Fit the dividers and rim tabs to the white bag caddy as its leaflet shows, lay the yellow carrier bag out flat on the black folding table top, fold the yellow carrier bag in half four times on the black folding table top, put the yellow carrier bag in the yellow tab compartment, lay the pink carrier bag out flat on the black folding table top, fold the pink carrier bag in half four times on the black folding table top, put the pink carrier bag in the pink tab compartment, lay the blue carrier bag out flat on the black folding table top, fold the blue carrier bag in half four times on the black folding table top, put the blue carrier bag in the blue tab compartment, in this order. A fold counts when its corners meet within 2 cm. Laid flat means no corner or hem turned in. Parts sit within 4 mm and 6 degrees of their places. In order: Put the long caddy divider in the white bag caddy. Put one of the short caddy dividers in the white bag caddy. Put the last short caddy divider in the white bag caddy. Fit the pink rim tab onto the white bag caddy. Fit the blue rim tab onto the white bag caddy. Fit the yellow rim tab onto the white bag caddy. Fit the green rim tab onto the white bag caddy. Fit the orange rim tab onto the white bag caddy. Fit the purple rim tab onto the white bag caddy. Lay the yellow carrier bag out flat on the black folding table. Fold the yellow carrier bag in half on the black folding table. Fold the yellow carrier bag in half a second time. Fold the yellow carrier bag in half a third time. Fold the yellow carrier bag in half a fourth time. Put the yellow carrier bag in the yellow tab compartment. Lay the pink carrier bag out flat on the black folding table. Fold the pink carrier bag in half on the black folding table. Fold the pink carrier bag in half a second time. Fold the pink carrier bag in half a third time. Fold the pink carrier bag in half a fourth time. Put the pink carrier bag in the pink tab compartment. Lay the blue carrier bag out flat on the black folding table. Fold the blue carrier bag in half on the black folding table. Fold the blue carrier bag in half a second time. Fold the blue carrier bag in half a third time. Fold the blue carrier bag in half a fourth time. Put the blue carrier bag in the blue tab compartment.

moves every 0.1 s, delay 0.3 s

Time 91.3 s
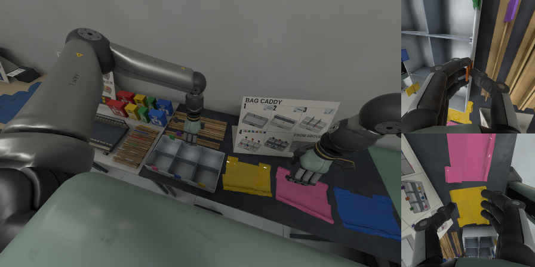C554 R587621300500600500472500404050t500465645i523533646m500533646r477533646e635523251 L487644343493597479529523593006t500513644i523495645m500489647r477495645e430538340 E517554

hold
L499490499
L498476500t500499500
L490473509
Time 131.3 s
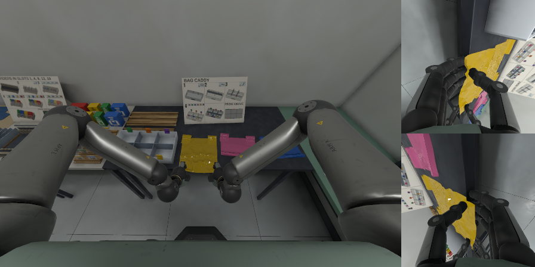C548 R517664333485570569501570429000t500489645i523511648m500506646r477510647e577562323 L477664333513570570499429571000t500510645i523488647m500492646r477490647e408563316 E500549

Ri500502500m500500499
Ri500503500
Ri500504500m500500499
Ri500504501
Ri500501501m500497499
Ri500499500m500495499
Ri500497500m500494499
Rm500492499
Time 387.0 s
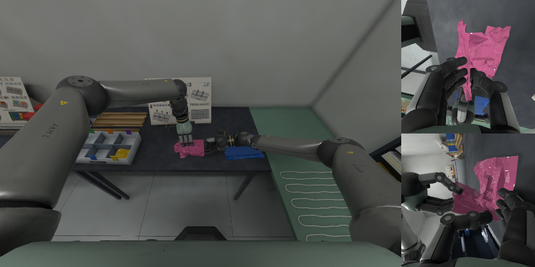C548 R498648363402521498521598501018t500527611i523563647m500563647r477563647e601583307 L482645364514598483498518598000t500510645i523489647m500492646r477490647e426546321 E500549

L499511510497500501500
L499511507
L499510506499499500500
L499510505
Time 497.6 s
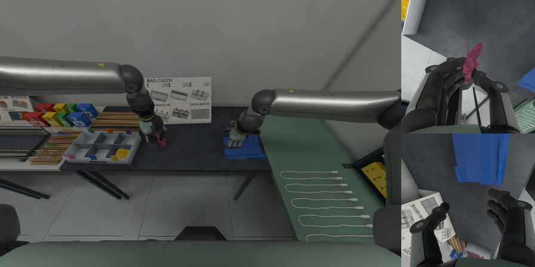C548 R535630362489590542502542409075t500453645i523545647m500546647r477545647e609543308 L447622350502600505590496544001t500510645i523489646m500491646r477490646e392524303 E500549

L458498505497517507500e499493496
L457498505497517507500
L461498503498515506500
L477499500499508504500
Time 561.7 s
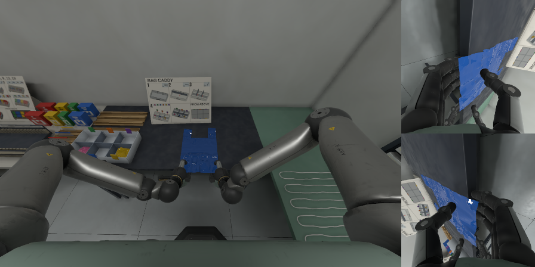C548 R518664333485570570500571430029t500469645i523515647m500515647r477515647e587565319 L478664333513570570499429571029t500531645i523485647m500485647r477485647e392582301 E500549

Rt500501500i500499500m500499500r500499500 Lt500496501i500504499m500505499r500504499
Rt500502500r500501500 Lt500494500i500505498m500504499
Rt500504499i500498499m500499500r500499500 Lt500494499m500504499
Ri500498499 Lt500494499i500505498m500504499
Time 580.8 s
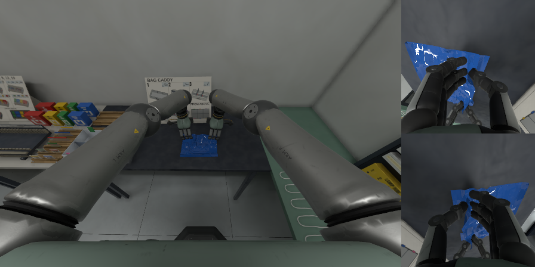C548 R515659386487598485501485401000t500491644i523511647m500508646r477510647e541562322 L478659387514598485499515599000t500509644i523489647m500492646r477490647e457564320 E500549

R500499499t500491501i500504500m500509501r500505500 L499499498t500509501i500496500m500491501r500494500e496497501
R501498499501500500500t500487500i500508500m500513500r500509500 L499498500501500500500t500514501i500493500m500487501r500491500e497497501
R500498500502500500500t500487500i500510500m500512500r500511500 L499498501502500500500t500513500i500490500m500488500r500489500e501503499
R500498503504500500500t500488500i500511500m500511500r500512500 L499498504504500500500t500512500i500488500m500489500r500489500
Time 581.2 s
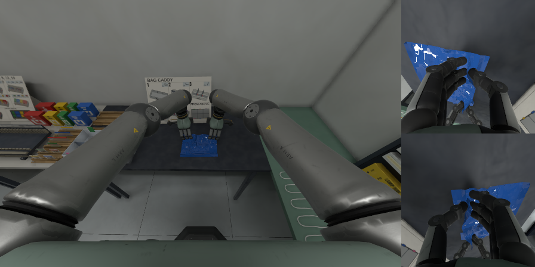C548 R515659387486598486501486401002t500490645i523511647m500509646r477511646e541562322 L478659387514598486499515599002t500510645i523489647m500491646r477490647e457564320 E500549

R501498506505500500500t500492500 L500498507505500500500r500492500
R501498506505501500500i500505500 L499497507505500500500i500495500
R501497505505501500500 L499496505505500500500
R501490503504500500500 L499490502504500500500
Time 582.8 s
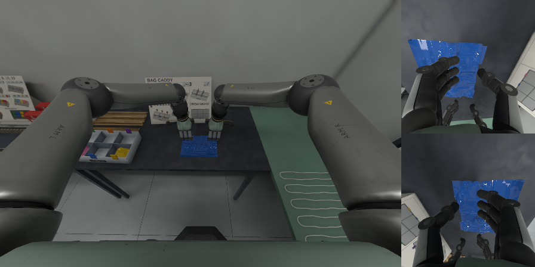C548 R514650380490599512501512401035t500473645i523525647m500526647r477526647e567545324 L479650380509599512498488599035t500528645i523475647m500475647r477475647e428547321 E500549

R499500491
R500500499500500500500 L500500499
hold
hold
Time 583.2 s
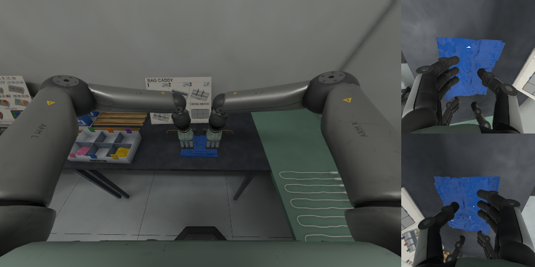C548 R512649369492598519501520402035t500473645i523525647m500526647r477526647e574543323 L481650368507598519499481598035t500528645i523475647m500475647r477475647e419545320 E500549

hold
hold
R500500500 L500499500
L500500501
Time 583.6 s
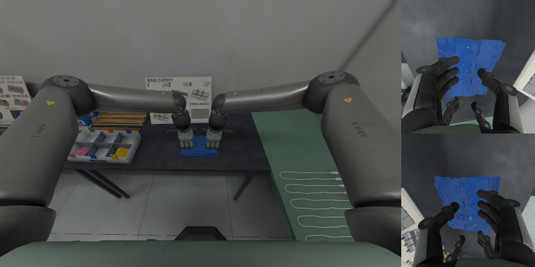C548 R511649368492598519501520402035t500473645i523525647m500526647r477526647e574543323 L481650368507598519499481598035t500528645i523475647m500475647r477475647e419545319 E500549

R500500500
hold
hold
R499507490500501498500 L500507490501500502500
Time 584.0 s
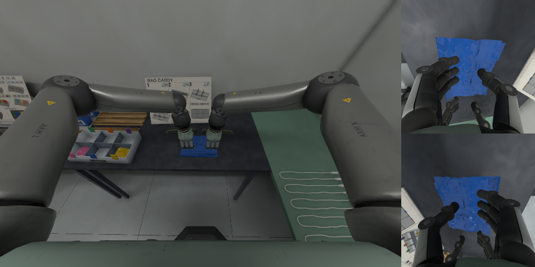C548 R511649368492598519501519402035t500473645i523525647m500526647r477526647e574543323 L481650368507598519499481598035t500528645i523475647m500475647r477475647e420545320 E500549

R497516482500501496500 L499516482501499504500
R497518484500501495500 L499518483500499505500e513506503
R498515490500501495500 L499515489500499504500e514505503
R499513495 L500513495500500502500e509508502
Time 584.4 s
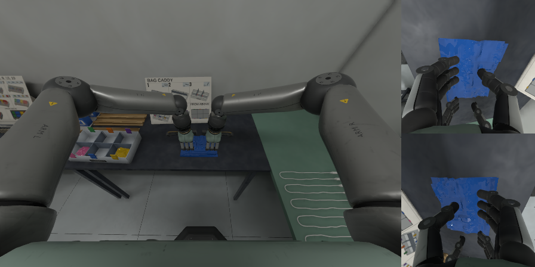C548 R511651367494598519501519402035t500473645i523525647m500526647r477526647e574544323 L481651367506598519499481598035t500528645i523475647m500475647r477475647e420546320 E500549

R500512497 L499513498500500501500e505511502
R500509499 L500509499
R500506499 L500505499
R501503499 L500502499i500499500r500499500
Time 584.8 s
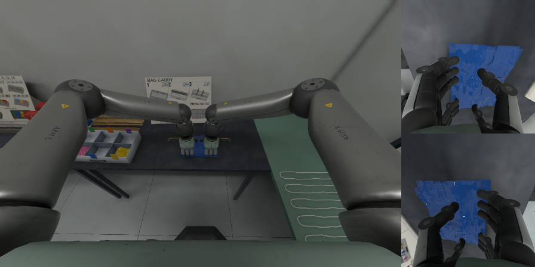C548 R510659362500598519501519402035t500473645i523525647m500526647r477526647e568548324 L481659362500598519499481598035t500528645i523475647m500475647r477475647e424548321 E500549

R501500500 L500499500
R501491501r500501501 L500490501
R501483503i500502500m500502500r500501501 L500482501500501500500
R501483508502500500500i500501500m500501500 L500483501502507499500
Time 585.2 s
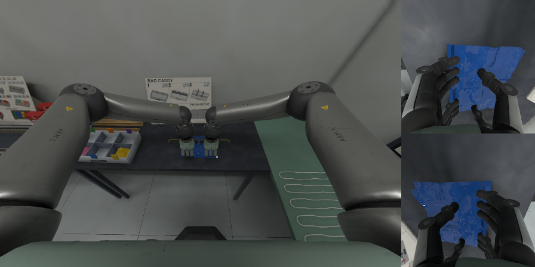C548 R511661363500598519501519402034t500473645i523524646m500524646r477525646e568550325 L481661363500598519499481598035t500528645i523476646m500475646r477476646e424551322 E500549

R503489515504500501500 L500491501503513498500
R505494529505500501500 L499496503503515498500
R508497541505500501500 L500497504503517498500
R509498546504499501500 L500498505503518498500
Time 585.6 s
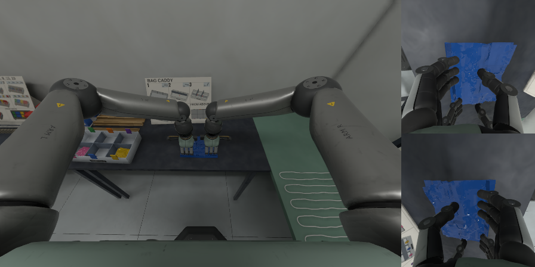C548 R511655365500598521501521402035t500473645i523526647m500526647r477526647e569547324 L481656363502598521506479598035t500528645i523475646m500475647r477475646e422547321 E500549

R510497545505499501500 L500498505503518498500
R508498534505500501500 L499497505503518498500
R505501522504500501500 L499497505503518497500
R503506514 L500497507503518497500
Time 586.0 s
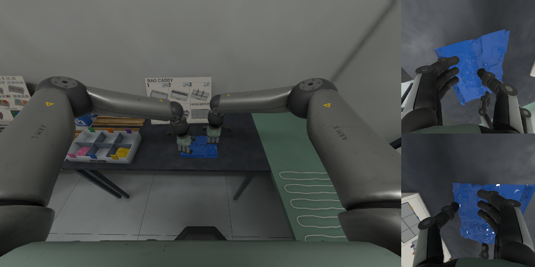C548 R514654381498597526501526403035t500473645i523526647m500526647r477526647e568548324 L481655365510597523527475593035t500528645i523475646m500475647r477475646e417546319 E500549

R502511509 L500498508503518497500e495497498
R502511505 L500499508503518498500
R501509501 L500499508504517498500
R501506500 L500498510504517497500
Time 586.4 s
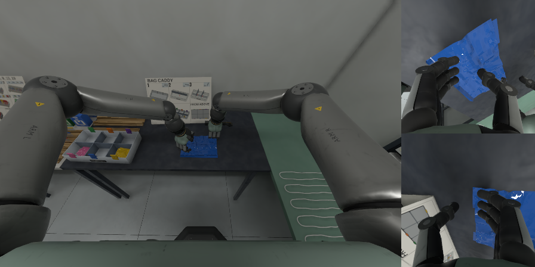C548 R516656394497595531501531405035t500473645i523526647m500526647r477526647e565551325 L481654368521595523553469579035t500528645i523475646m500475647r477475646e413545318 E500549

R500505499 L500498510503518497500
L500499510503518498500e498508500
L501499512503518498500e500511501
R501500499r500501500 L501500513503517498500
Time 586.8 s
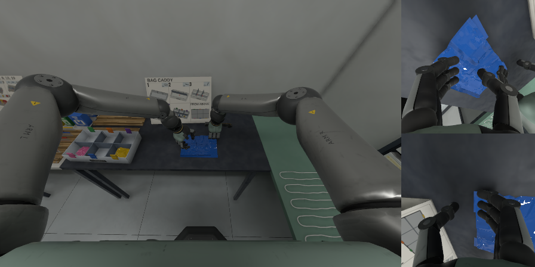C548 R516659395497595531501531405035t500473645i523525646m500526647r477526647e563554325 L481653373530593521571463560035t500528645i523475646m500475647r477475646e411543317 E500549

R501497499 L501499512503516498500
R501489497501500500500 L501499506502510498500
R501482497502500500500e503486501
R500484496502500500500e502488500
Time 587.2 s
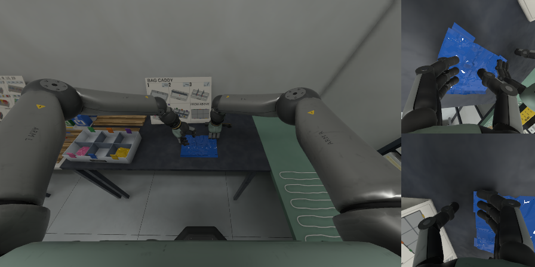C548 R516660395497595531501531405035t500473645i523525646m500525646r477525647e563554325 L482653378538591516583459537035t500528645i523475646m500475647r477475646e411546317 E500549

R500491495502500499500
R500496495503500499500
R499497495503500500500
R499497493503501500500
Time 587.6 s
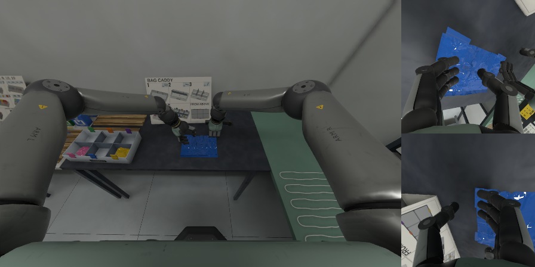C548 R516654394497594533501533406035t500473645i523525647m500526647r477526647e565549325 L482653379540590515585457532035t500528645i523475646m500475647r477475646e412546317 E500549

R499497491503501499500
R498498490503500499500
R498499489503500499500
R498499488503500499500
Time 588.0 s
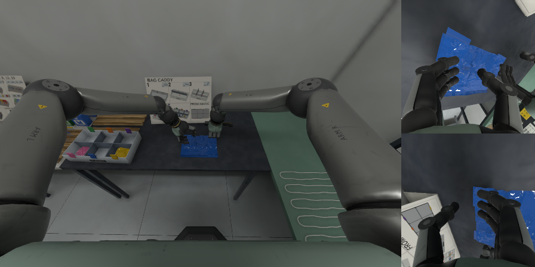C548 R516653392498593538501538407035t500473645i523525647m500526647r477526647e567548324 L482653379540590515585457532035t500528645i523475646m500475647r477475646e411546317 E500549

R499499489503500500500
R499499493
L500499499
hold
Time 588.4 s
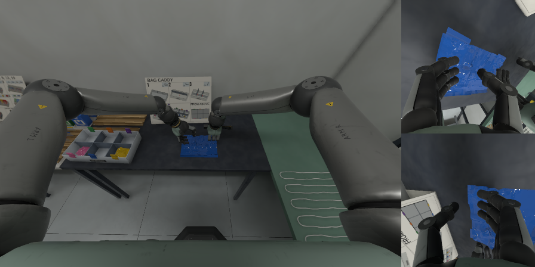C548 R515652388499591542501542409035t500473645i523525647m500526647r477526647e569547324 L482653379540590515585457532035t500528645i523475646m500475647r477475646e412546317 E500549

hold
hold
R501504499 L500504499
R501509499 L500509499
R500510499 L501510499e503513502
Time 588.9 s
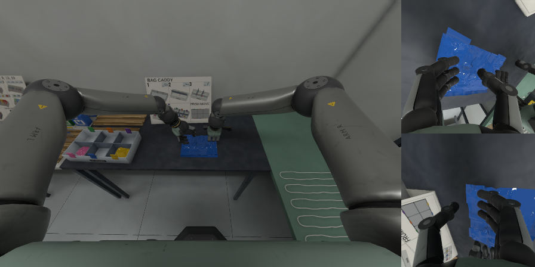C548 R515652387499590543501543410035t500473645i523525647m500526647r477526647e570546324 L481653379540590515585457532035t500528645i523475646m500475647r477475646e412546317 E500549

R500508499 L500508499e501513502
R501507499 L499507499e502511502
R501506498 L500506499e504508502
R500505498 L501505499e504507501
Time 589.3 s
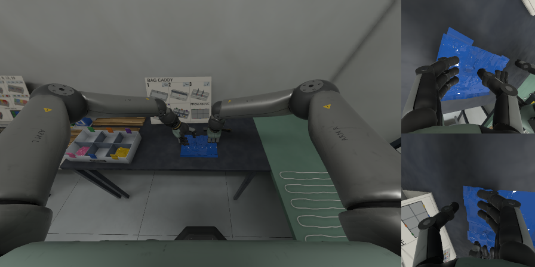C548 R515656387499591542501542409035t500473645i523525647m500526647r477526647e569549324 L482656379540590515585457532035t500528645i523475646m500475647r477475646e412549317 E500549

R500505499 L501504498e503507502
R501503499500500499500 L500503498
hold
hold
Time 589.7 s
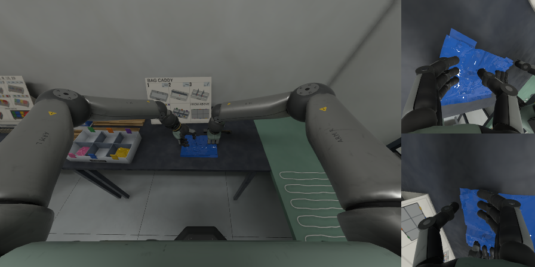C548 R515659387499590543501543410034t500473645i523525646m500525646r477525646e569551324 L482659380540590515585457532035t500528645i523475646m500475646r477475646e412552318 E500549

Lm500498501
Ri500502501m500502501 Li500498501m500497501r500498501
Rr500503501
Li500497501r500497501
R501501500i500503501m500503501 L500501499m500496501
hold
Rm500503501r500504501 L500501499i500497501r500497501
R501500500m500503501 L500500498i500497501m500496500r500497501
R500499500500497500500 L500499496500497500500i500497501m500496501r500497501
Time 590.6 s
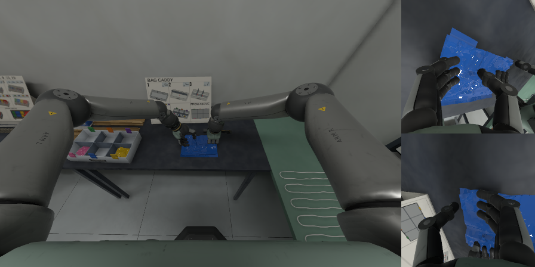C548 R515659387499591542501542409034t500473645i523525647m500525646r477524646e568551325 L482659380540590515585457532034t500528645i523475646m500476646r477476646e412553318 E500549

R499499501500493500500m500503501 L499498493500493500500i500497501m500496501r500497501
R497499501500490500500i500502500 L499499489500490500500
R496500502501487500500 L499500487500487500500
R494500502501486500500i500500499 L499501486500486500500i500499500m500499500
R494501502500486500500i500499500m500501500 L500501486500486500500r500499500
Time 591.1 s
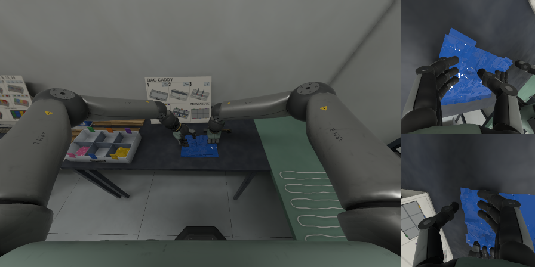C548 R514658387498591542504542409035t500473645i523526647m500526647r477526647e569550324 L481659379539590516584457535036t500528645i523474647m500474647r477474647e410552317 E500549

R493501502500486500500i500498500 L501501487500486500500
R493501502500487500500r500501501 L501501487500487500500m500499500r500499500
R492500502500486500500i500499500m500501500 L500501487500486500500i500499500m500499500
R492500501500486500500r500501501 L500501487500486500500i500499500m500499500r500499500
